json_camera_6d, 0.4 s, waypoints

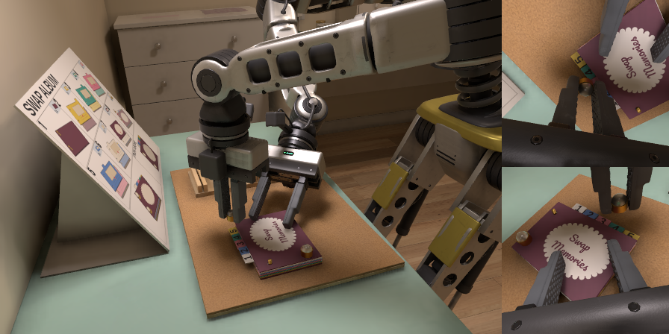R 33 79 642, -34 84 -43, -90 -16 41, 48. L -29 68 611, 5 89 45, 85 21 -49, 16. Base. Camera 404, -5 -89 -45
{"right": {"position": [0.033, 0.079, 0.642], "rotation": [-0.275, -0.525, -0.805, -0.898, -0.160, 0.411], "gripper": 0.048}, "left": {"position": [-0.029, 0.068, 0.611], "rotation": [0.529, -0.406, 0.745, 0.847, 0.205, -0.490], "gripper": 0.016}, "base": [0.000, 0.000, 0.000]}

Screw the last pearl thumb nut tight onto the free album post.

{"right": {"position": [0.035, 0.089, 0.649], "rotation": [-0.285, -0.500, -0.818, -0.898, -0.158, 0.410], "gripper": 0.048}, "left": {"position": [0.006, 0.086, 0.563], "rotation": [-0.350, -0.406, 0.844, 0.935, -0.202, 0.291], "gripper": 0.000}, "base": [0.000, 0.000, 0.000]}
